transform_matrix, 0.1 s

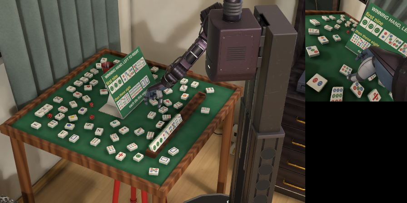R 296 -290 65, 13 23 -97, 88 -48 0, 31, tips 13 9 105, 12 69 105, 5 36 62, -8 33 55, -18 33 50. Base. Camera 476 1558 1367, -8 -82 -57, -100 10 0
matrix: 0.464 0.877 0.127 0.296 0.846 -0.481 0.229 -0.290 0.262 0.001 -0.965 0.065; gripper: 0.031; thumb: 0.013 0.009 0.105; index: 0.012 0.069 0.105; middle: 0.005 0.036 0.062; ring: -0.008 0.033 0.055; little: -0.018 0.033 0.050
base: 0.000 0.000 0.000

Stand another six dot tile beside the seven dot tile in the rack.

matrix: 0.463 0.877 0.127 0.296 0.847 -0.480 0.228 -0.290 0.261 0.002 -0.965 0.061; gripper: 0.029; thumb: 0.013 0.011 0.105; index: 0.012 0.067 0.105; ring: -0.008 0.034 0.055; little: -0.017 0.033 0.050
